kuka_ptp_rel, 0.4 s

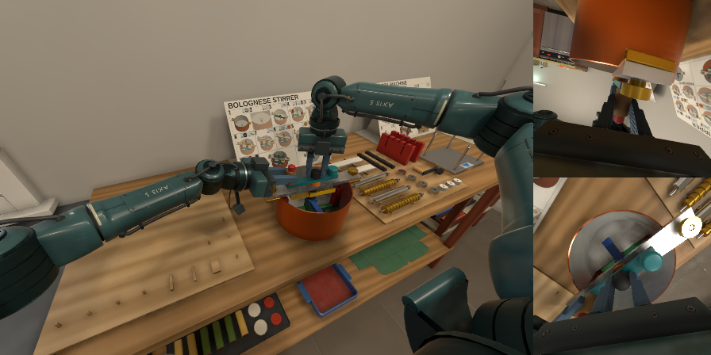R joints 110 60 -107 92 -80 90 62, 479 -348 157, -1 0 -100, -52 -86 0, 27. L joints 79 -2 -91 64 -33 25 -71, 487 -269 164, -1 -97 -25, 100 -1 0, 24. Torso joints 334. Base. Head -24 36. Camera 109 -36 478, 74 -33 -59, -41 -91 0

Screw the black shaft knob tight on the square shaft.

R: PTP_REL {A1 0.81, A2 -0.07, A3 -1.27, A4 -0.27, A5 0.77, A6 -0.56, A7 48.65}
R: GRIP(16.8)
L: PTP_REL {A1 -0.06, A2 -0.01, A3 0.01, A4 -0.02, A5 -0.02, A6 0.00, A7 -0.05}
L: GRIP(19.8)
